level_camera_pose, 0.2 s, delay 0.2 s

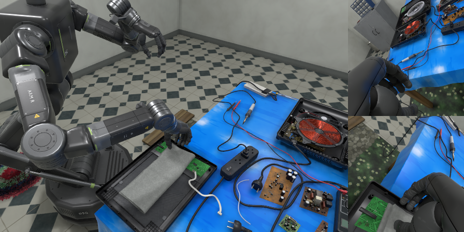R -2 622 601, -5 100 -7, 63 9 77, 27, tips 15 25 124, 21 68 126, 4 66 126, -13 67 122, -29 70 110. L -84 387 888, 16 99 -5, -96 17 24, 28, tips 15 -25 124, 21 -68 125, 4 -68 125, -12 -69 122, -28 -71 109. Camera 667, 0 63 78, 100 0 0
R500655400495600493563509577027t500500500i500500500m500500500r500500500l500500500 L479597472516599495404517524028t500500500i500500500m500500500r500500500l500500500

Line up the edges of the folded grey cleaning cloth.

R496647395495600494563507577033t500498500i500503499m500505500r500505499l501504500 Lm500499500l500500501
